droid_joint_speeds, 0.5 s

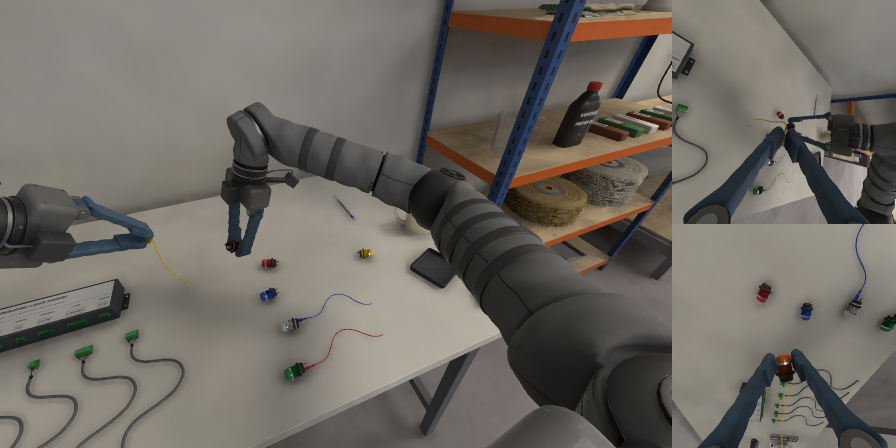R joints 80 26 -70 78 -127 109 -89, 621 -78 151, 2 30 -95, -97 -23 -9, 23. L joints 70 43 -53 114 -128 83 51, 582 73 266, 46 -59 -67, 1 -75 66, 3. Camera 96 -40 589, 70 -36 -62, -46 -89 0

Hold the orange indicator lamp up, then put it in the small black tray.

[-0.09, 0.12, 0.20, 0.11, 0.12, 0.20, 0.55, 1.00, 0.00, 0.00, 0.00, 0.00, 0.00, 0.00, 0.00, 1.00]
